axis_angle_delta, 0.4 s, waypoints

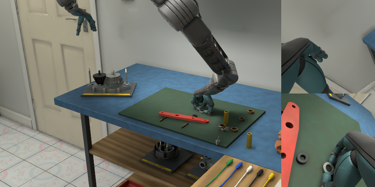R 342 -370 806, 0 0 -100, -4 100 0, 11, tips 18 27 107, 18 62 108, 6 44 70, -10 40 62. L 299 491 1012, 1 0 -100, -99 -17 -1, 96, tips 15 12 123, 21 -106 124, 4 -106 125, -13 -107 122. Base. Camera -648 -1366 1473, 53 76 -38, 81 -59 -5

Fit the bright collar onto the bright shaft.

right position: -0.1 -0.1 1.4; rotation: 0.27 0.39 -0.88 0.6; gripper: 0.0; thumb: 0.0 0.3 -0.1; index: 0.1 -0.5 -0.2; middle: 0.0 0.0 -0.4; ring: 0.0 0.0 -0.4
left position: 0.0 0.0 0.0
base: 0.0 0.0 0.0
